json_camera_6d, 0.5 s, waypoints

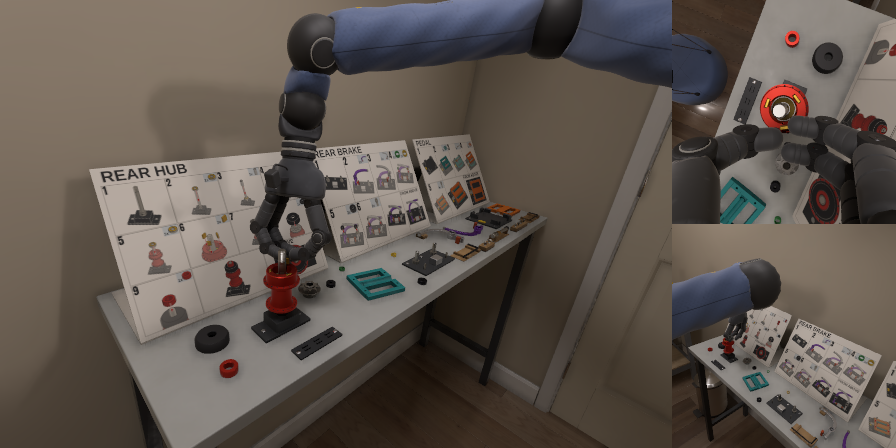R -84 62 615, -10 98 14, -89 -16 43, 1, tips 0 -13 159, 15 13 161, -15 8 158. Base. Camera 421, 7 -92 -38
{"arm": {"position": [-0.084, 0.062, 0.615], "rotation": [-0.447, 0.080, -0.891, -0.889, -0.156, 0.431], "gripper": 0.001, "thumb": [0.000, -0.013, 0.159], "index": [0.015, 0.013, 0.161], "middle": [-0.015, 0.008, 0.158]}, "base": [0.000, 0.000, 0.000]}

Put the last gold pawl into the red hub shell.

{"arm": {"position": [-0.085, 0.067, 0.618], "rotation": [-0.447, 0.079, -0.891, -0.888, -0.157, 0.431], "gripper": 0.000, "thumb": [0.000, -0.010, 0.157], "index": [0.015, 0.009, 0.159], "middle": [-0.015, 0.008, 0.158]}, "base": [0.000, 0.000, 0.000]}
